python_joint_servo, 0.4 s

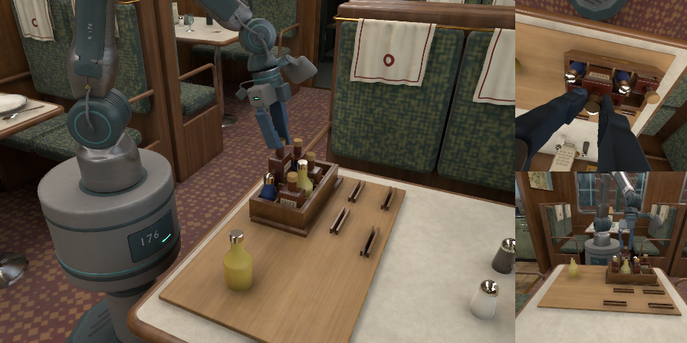R joints -37 4 127 -15 36 45, 404 237 182, 28 2 -96, -6 100 0, 24. Torso joints 49. Base. Camera 901 -526 619, -52 69 -50, 80 60 -1
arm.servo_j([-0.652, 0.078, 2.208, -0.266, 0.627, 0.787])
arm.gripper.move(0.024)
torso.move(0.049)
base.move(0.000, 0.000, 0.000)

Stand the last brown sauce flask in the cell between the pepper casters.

arm.servo_j([-0.652, 0.148, 2.260, -0.323, 0.511, 0.854])
arm.gripper.move(0.016)
